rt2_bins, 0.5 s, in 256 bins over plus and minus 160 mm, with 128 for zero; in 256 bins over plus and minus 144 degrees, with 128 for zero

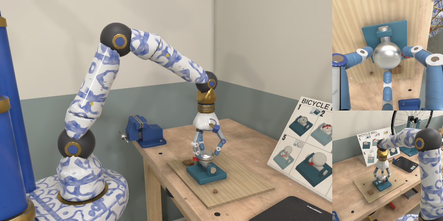R 440 -211 110, -1 1 -100, -46 89 1, 59, tips 0 -38 146, 33 19 146, -33 19 146. Base. Camera -309 -766 527, 68 68 -27, 70 -71 -4

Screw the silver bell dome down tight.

0 128 129 126 128 128 150 168 128 132 128 124 125 128 133 126 128 128 128 128
